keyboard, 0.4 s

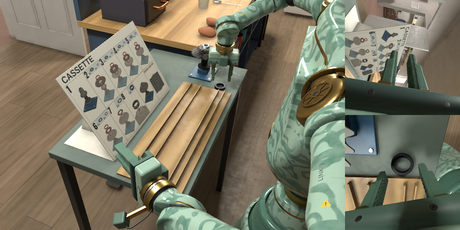R 203 685 1050, 1 100 -1, 99 -1 -14, 53. L -106 505 470, -62 1 79, 0 -100 1, 17. Base. Camera 734, 1 64 77, 100 -1 0

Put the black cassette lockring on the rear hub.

R> d1 f26 s1
